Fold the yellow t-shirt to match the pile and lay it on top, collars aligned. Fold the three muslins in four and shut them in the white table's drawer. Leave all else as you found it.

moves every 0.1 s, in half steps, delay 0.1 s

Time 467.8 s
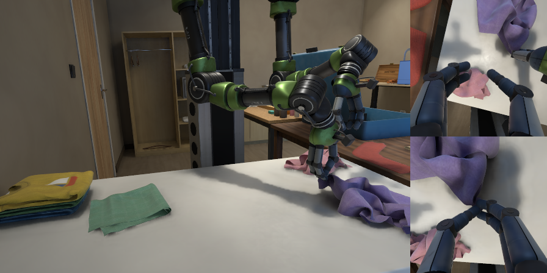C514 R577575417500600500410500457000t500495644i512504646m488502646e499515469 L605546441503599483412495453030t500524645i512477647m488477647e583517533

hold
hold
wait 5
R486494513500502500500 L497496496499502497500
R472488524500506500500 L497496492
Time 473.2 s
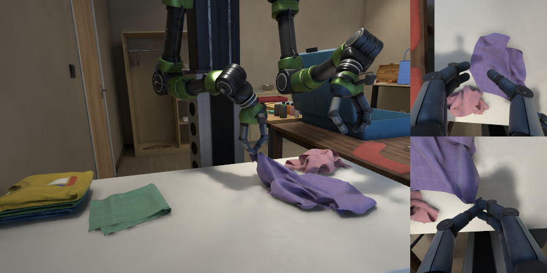C514 R535565449501600500403501477000t500496644i512504646m488502646e461510510 L596544421506596473403500477030t500524645i512477647m488477647e586516519

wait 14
L480504487503502499500
L460512473507504499500t500496499i500503499m500503499
L442520459513506502500t500498500i500502500m500502500
L435528456514506503500t500497499i500503499m500503499
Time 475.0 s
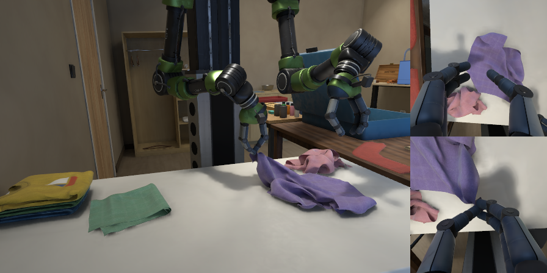C514 R535565449501600500403500477000t500496644i512504646m488502646e461510510 L592545418506597476402501478027t500522645i512478646m488478646e586515517

L431534456514508503500t500500501i500501501m500501501
L430540457514508503500
L432544461516510504500
L436550463516512504500
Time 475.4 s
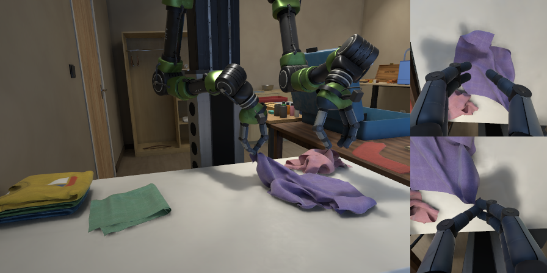C514 R535565449501600500403500477000t500496644i512504646m488502646e461510510 L580552410504599485401501483026t500522646i512479647m488479647e585512507

L440556467516512504500
L446560470514512503500
L452560475513510502500
L461554480510510503500
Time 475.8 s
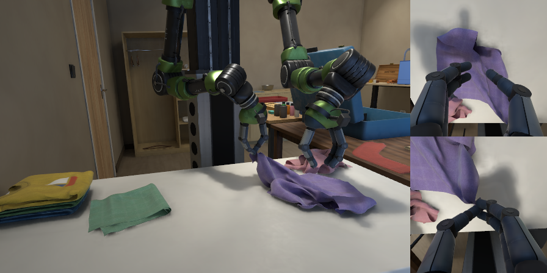C514 R535565449501600500403500477000t500496644i512504646m488502646e461510511 L569562404501600495400501490025t500522646i512479647m488479647e583508496

L473536491
L488516496504504502500
hold
L501498503
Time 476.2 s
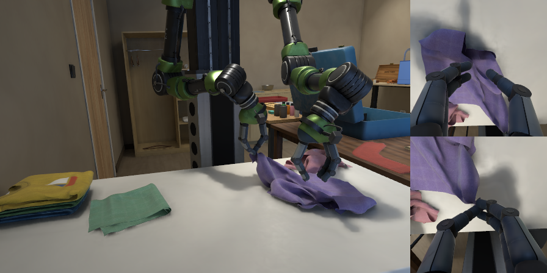C514 R535565449501600500403501477000t500496644i512504646m488502646e461510511 L565569402500600500400500494025t500522646i512479647m488479647e582505489

hold
hold
hold
hold
L502498501
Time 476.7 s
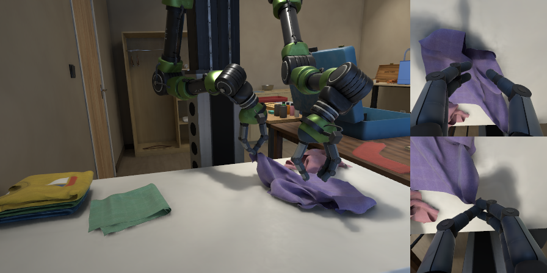C514 R535565449501600500403501477000t500496644i512504646m488502646e461510511 L565569402500600500400500494025t500522646i512479647m488479647e582504489

hold
hold
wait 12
L493512496500494500500
L487528491500490500500
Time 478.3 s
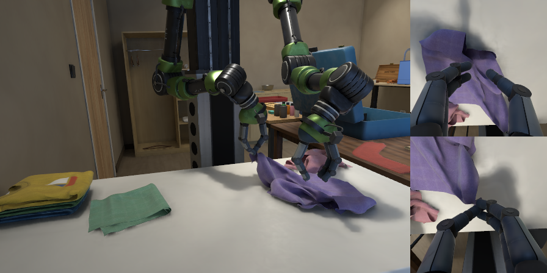C514 R535565449501600500403501477000t500496644i512504646m488502646e461510511 L565569402500600500400500494025t500522646i512479647m488479647e582504489

L484538487500488500500
L488542489500488500500
L493542492498490499500
L497544496497492501500
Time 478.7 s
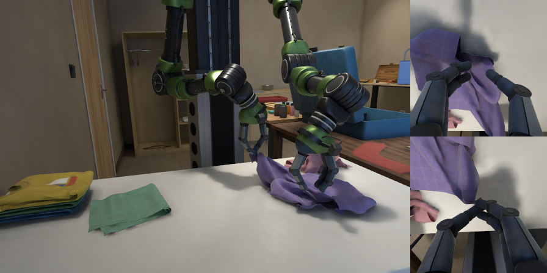C514 R535565449501600500403501477000t500496644i512504646m488502646e461510511 L563576399500600501401500487025t500522646i512479647m488479647e581503487

L501544498497494501500
L504542502
L504528502500498500500
hold
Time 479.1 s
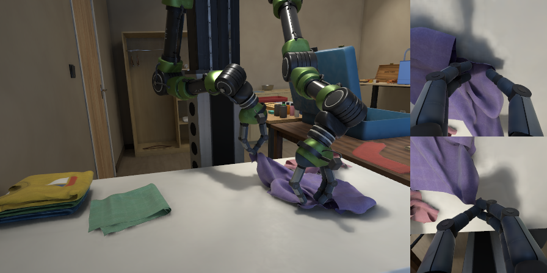C514 R535565449501600500403501477000t500496644i512504646m488502646e461510511 L563584399500600500401500484025t500522646i512479647m488479647e581502484

hold
hold
hold
hold
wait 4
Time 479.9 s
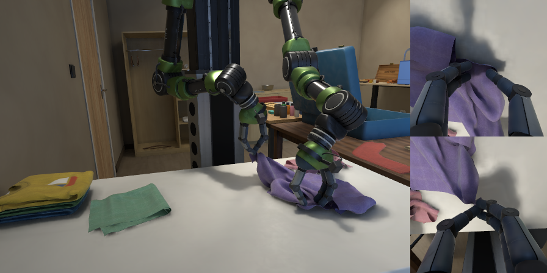C514 R535565449501600500403501477000t500496644i512504646m488502646e461510511 L563585399500600500401500484025t500522646i512479647m488479647e581501484

hold
hold
hold
hold
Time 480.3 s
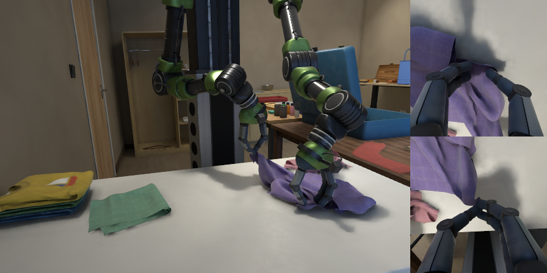C514 R535565449501600500403501477000t500496644i512504646m488502646e461510511 L563585399500600500401500484025t500522646i512479647m488479647e581501484

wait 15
L501500503
L501502503
L501504503
L499506502
L499506502
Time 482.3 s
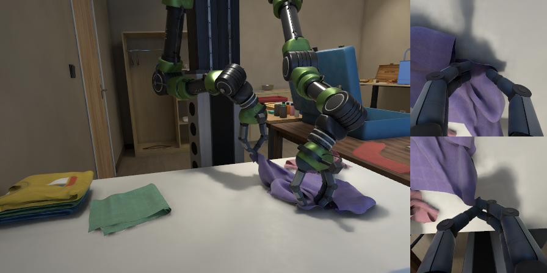C514 R535565449501600500403501477000t500496644i512504646m488503646e461510511 L563585399500600500401500484025t500522646i512479647m488479647e581501484

L499506502
L501506503
hold
Lt500501500
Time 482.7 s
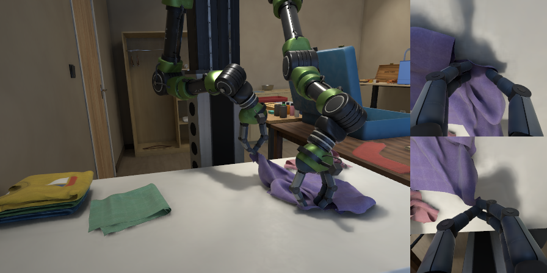C514 R535565449501600500403501477000t500496644i512504646m488503646e461510511 L563586399500600500401500484025t500521646i512480647m488479647e581500483

Lt500501499i500499499
Lm500499499
hold
Lt500501500m500499500
Lt500497501i500503501m500504501
L498502504
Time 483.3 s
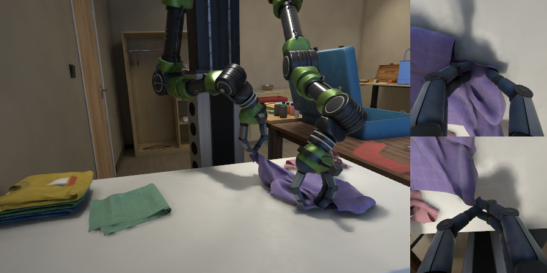C514 R535565449501600500403501477000t500496644i512504646m488503646e461510510 L563586399500600500401500484026t500522645i512479646m488479646e581500483

Li500504500m500504500
L498504504t500495500i500505500m500505500
L500506504t500495500i500505500m500505500
Lt500495500i500505500m500505500
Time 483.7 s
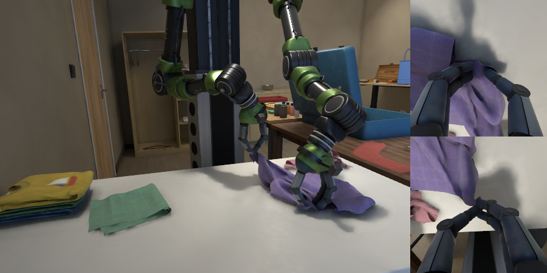C514 R535565449501600500403501477000t500496644i512504646m488503646e461510511 L563586398500600500401500484018t500519645i512483646m488484647e581500483

L502504505t500495500i500505500m500505500
Lt500495500i500505500m500505500
Lt500495500i500505500m500505500
Lt500495500i500505500m500505500
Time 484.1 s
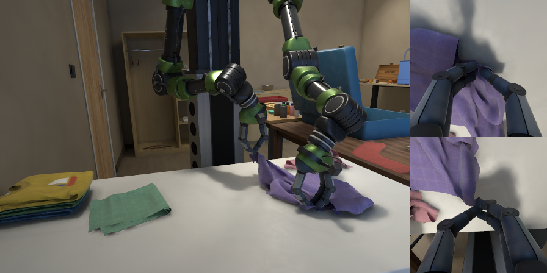C514 R535565449501600500403501477000t500496644i512504646m488503646e461510510 L563586398500600500401500484007t500513645i512489646m488489647e581500483

L500506504t500495500i500505500m500505500
Lt500495500i500505500m500505500
Lt500495500i500505500m500505500
L500504504t500499500i500506500m500501500
